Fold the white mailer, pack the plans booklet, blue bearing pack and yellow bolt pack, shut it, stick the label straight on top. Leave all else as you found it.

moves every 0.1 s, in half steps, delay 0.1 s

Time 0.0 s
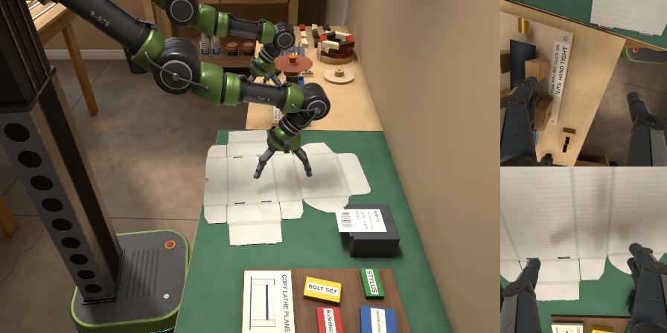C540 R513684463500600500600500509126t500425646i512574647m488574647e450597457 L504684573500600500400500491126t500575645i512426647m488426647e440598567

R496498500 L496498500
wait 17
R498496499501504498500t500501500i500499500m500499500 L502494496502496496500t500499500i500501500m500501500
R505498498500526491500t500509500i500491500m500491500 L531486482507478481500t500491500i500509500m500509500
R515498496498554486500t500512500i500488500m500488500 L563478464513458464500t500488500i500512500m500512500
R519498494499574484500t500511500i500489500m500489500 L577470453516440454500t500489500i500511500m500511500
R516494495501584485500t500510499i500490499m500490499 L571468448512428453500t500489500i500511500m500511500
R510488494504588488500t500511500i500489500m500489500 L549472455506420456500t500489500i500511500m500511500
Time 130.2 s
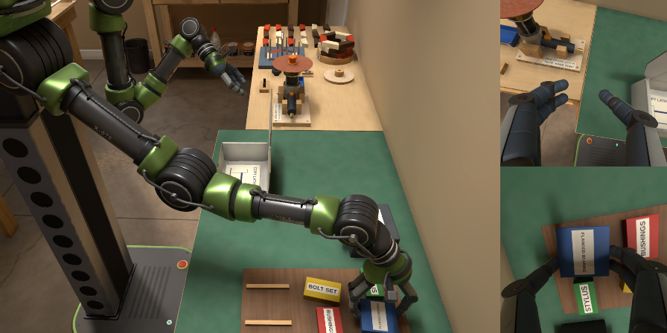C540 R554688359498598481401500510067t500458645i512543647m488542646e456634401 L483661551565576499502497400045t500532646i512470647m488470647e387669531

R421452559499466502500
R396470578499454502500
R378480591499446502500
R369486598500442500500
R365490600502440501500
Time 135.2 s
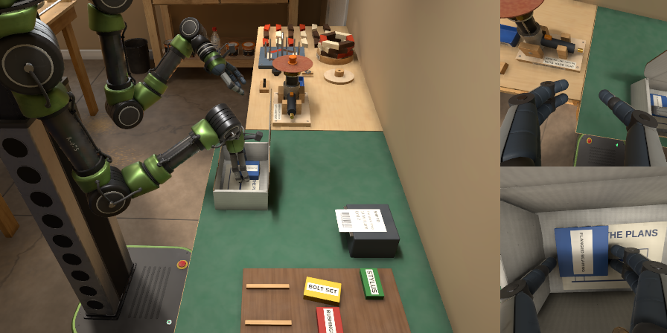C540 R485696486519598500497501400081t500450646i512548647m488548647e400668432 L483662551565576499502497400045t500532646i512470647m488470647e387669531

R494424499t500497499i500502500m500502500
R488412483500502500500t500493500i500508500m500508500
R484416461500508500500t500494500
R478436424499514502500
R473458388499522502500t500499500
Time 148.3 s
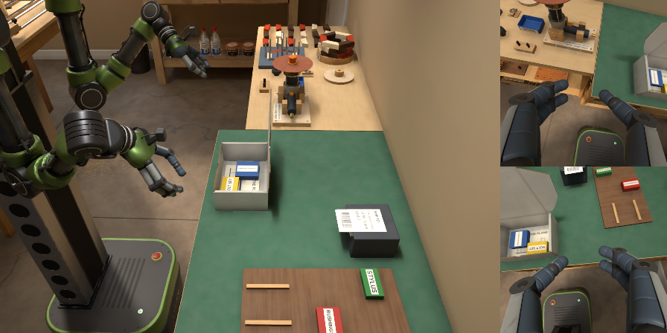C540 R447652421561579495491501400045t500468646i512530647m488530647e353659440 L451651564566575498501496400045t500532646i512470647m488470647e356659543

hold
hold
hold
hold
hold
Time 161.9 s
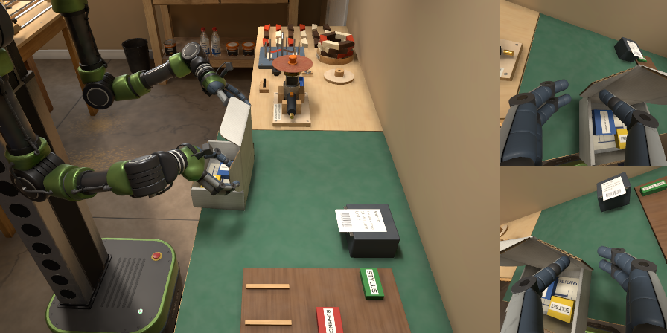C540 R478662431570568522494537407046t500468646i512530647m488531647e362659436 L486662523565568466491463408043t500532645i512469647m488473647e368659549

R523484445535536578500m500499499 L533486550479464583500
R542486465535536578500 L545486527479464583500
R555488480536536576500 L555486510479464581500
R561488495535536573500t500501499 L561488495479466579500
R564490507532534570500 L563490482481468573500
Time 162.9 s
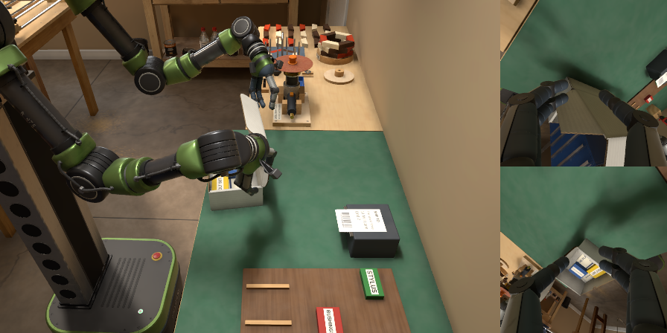C540 R498661434511592538430535437043t500470645i512530647m488530646e402646425 L506661516504592460558465426045t500532645i512469647m488470647e412647550

R528502534t500498501 L520502465
hold
R499496506
R496496503500500500500
R497498501t500499500
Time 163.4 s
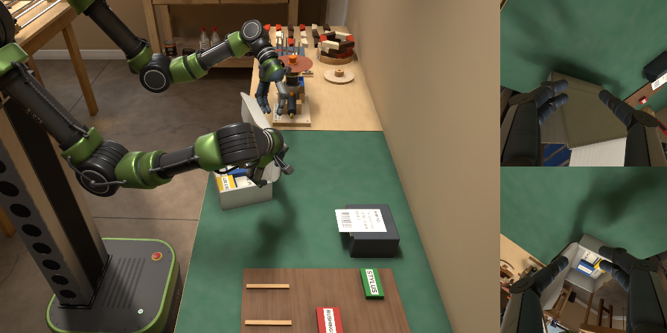C540 R502661438508591540428533439045t500468646i512530647m488530646e405645426 L508661512501591459561467428045t500532645i512469647m488470647e415645548

hold
hold
hold
R477500493498498499500t500501500i500498500m500499500
R458502490496494496500t500504499i500496499m500497499
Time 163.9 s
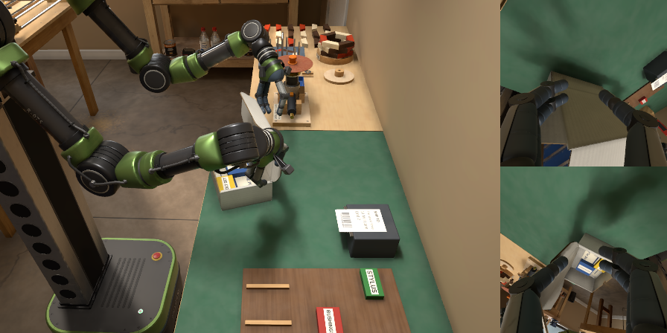C540 R501661438508591540428533439044t500468646i512530647m488530646e405645426 L509661512501591459561467428045t500532645i512469647m488470647e415645548

R445512497487478487500t500514497i500489498m500490498
R445522511479462476500t500524492i500482495m500482495
R449530526470446467500t500528488i500477492m500477493
R452536534465438462500t500496503i500502502m500502502
R454538539462432461500i500509504m500508504
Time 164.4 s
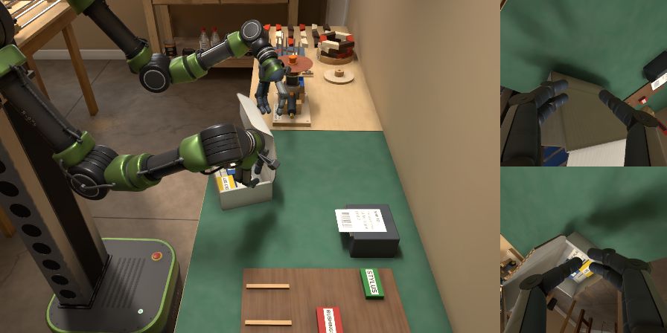C540 R492666440515595529452532419001t500493638i512510642m488511642e397650429 L509661512501591459561467428045t500532645i512469647m488470647e415645548

R454540539460432460500t500483508
R454540539458430459500
R454540539461430458500t500499501i500500501m500500501
R457542537463434462500t500501500i500499500
R462546535466440465500m500499500
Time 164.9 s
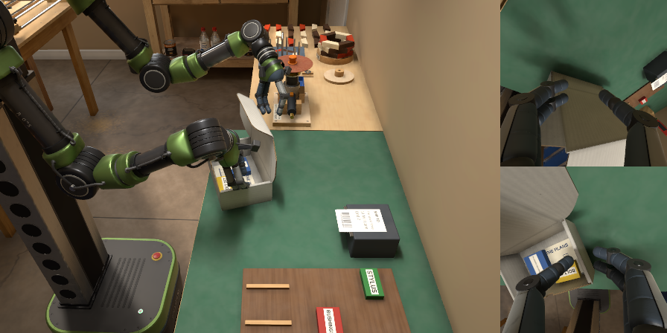C540 R483674447532594513502513401027t500477646i512522647m488522647e385655434 L509661512501591459561467428045t500532645i512469647m488470647e415645548

R476552526475456474500
R491558518486472484500
R504564509
R509566504497496496500t500504500i500496500m500496500
R510552503t500505500i500495500m500495500
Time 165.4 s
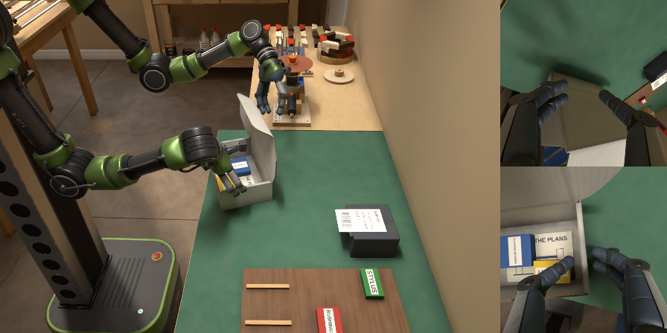C540 R482687451541591510523500403023t500479646i512520646m488520646e379656436 L509661512501591459561467428045t500532645i512469647m488470647e415645548

R505536503t500505500
R502518501500500500500t500505500i500495500m500495500
R500508500t500505500i500495500m500495500
Rt500505500i500495500m500495500
Rt500505500i500495500m500495500
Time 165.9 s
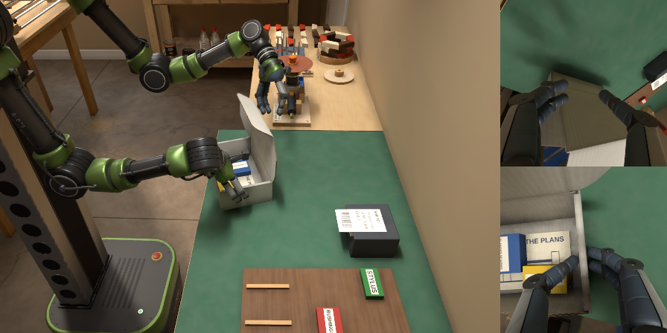C540 R483691451541591510523500403010t500486646i512513647m488513647e379657436 L509661512501591459561467428045t500532645i512469647m488470647e415645548

R498500499t500505500i500495500m500495500
Rt500501500i500499500m500499500 L500498500
Rt500511495i500492497m500492497 L513498509500502504500
R497502501t500521488i500484492m500484492 L525498517500504509500
Rt500528482i500478488m500478488 L523498516
Rt500526484i500479489 L513498511
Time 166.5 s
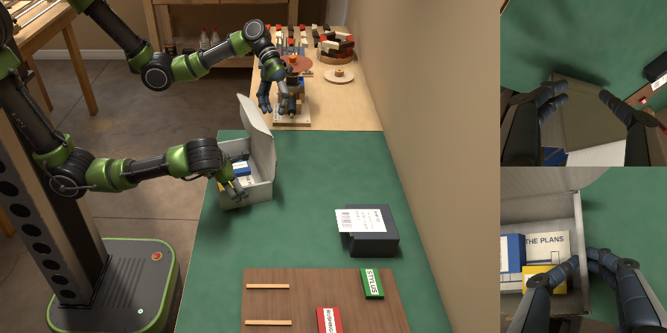C540 R483691451541591510523500403004t500490645i512510646m488511646e379657436 L511661513498591459561469427045t500532645i512469647m488470647e419642549

R496498500500504500500i500479489m500478489
R492498498500508500500t500526485
R488498496500514500500
R487498496500518500500
R485498495500520500500
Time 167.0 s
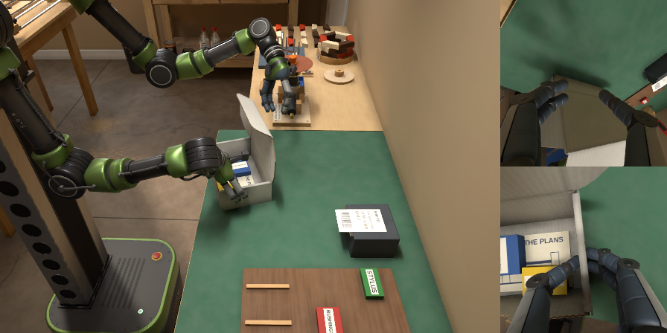C540 R482691450541591507517500401003t500490644i512510646m488511646e377657437 L512661514497591459561469427045t500532645i512469647m488470647e420641549

R484498496501522498500
R484498496501522498500
R484498496501524498500
R485498499500522500500
R485498499500522500500
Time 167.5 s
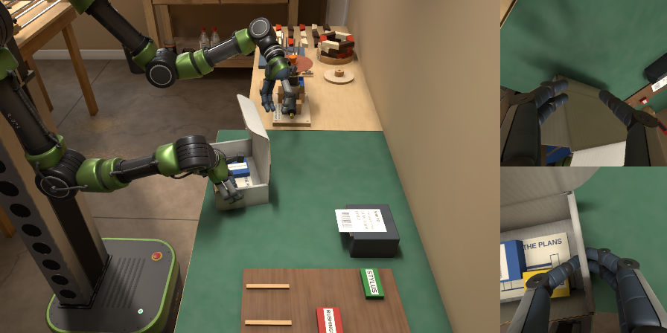C540 R479691450542591500502499400003t500490644i512509646m488512646e371658437 L512661514497591459561469427045t500532645i512469647m488470647e420641549

R487498500500520500500
R489498499501518498500
Ri500480490m500476487
hold
hold
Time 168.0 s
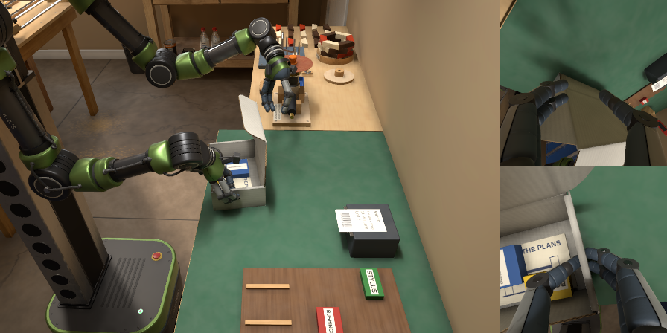C540 R477691449542590496492499400003t500490644i512509646m488512646e368659438 L512661514497591459561469427045t500532645i512469647m488470647e420641549

hold
Rt500519490i500485493m500481491 L494496535501502498500i500501500m500501500
Rt500507497i500495498m500493498 L489492566503504490500t500496499i500504499m500504499
Rt500499500i500501500m500501500 L477492578507512472500t500500501i500501500m500501500
R497498501t500498500i500502500m500502500 L467496566511520452500t500497499i500503499m500503499
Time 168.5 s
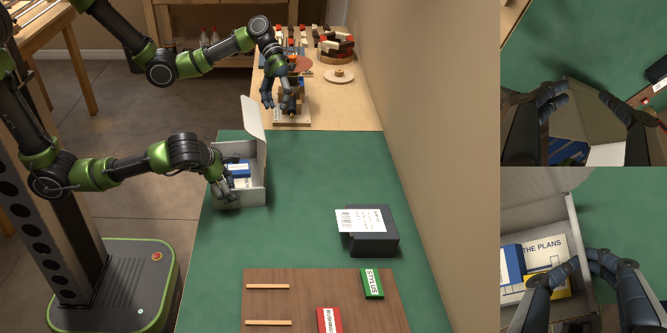C540 R477691449543590496492499400005t500489644i512510646m488513647e367659438 L511661522501592460558467425041t500530645i512471646m488472646e418643552

R497496501t500497500i500503500m500503500 L457500550514528436500t500500501i500499500m500499500
R496492500t500501500i500499500m500499500 L452500538518534424500
R492470498t500496500i500505500m500504500 L449502530520536420500i500499500
R489446495501498498500t500495500 L448502528519536418500
R491432487504490491500t500486500i500514500m500512499 L446504518519536418500
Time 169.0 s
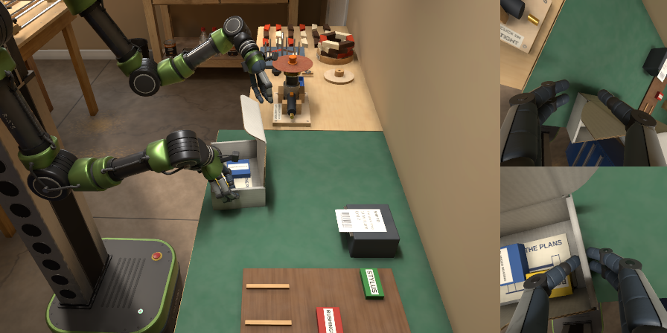C540 R476687449543590496492500400014t500485645i512515646m488517647e367659438 L503661530538586467520457412042t500530646i512471646m488471646e399653553

R496430478508480479500t500486501i500514501m500512500 L444506510519536418500
R505442462513464464500t500488501i500511500 L442508496520536416500
R512454453520452452500i500506500 L439510488518536415500
R519464445523442445500 L439510483518536415500
R522468442523440440500 L439510483517536417500
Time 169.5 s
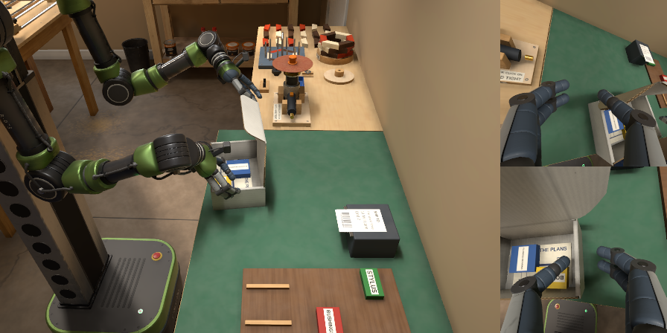C540 R478676443561577518518509402041t500470646i512528647m488528647e367659436 L493662530572558462475471408042t500530646i512471646m488471646e375659551

R525468441524438438500i500501500 L441510484520536416500
R527466442523440436500 L443510485518536419500
R527466442523444436500 L458508490513526442500
R529466445523450436500 L474504494
R536468455519462445500 L490500497503506486500
